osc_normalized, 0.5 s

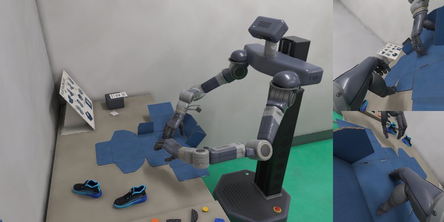R 552 -3 -6, 2 1 -100, 82 57 2, 96, tips 15 -13 123, 21 106 124, 3 108 124, -13 107 121, -28 104 102. L 677 195 55, 42 -51 -75, -26 72 -64, 48, tips 15 -15 125, 21 -78 125, 4 -78 125, -12 -78 122, -27 -80 109. Base. Camera 943 1203 816, -24 -86 -46, -96 28 -2

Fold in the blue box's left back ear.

[0.002, 0.000, -0.001, 0.000, 0.000, 0.000, -1.00, 0.000, 0.000, 0.000, 0.000, 0.000, 0.000, 0.009, -0.017, 0.010, 0.000, 0.000, 0.000, 0.000, 0.000, 0.000, 0.065, -0.022, -0.095, -0.031, -0.013, 0.023, 0.01, 0.000, 0.000, 0.000, 0.000, 0.000, 0.000, 0.000, 0.000, 0.000, 0.000, 0.000, 0.000, 0.000, 0.000, 0.000, 0.000, 0.000, 0.000]
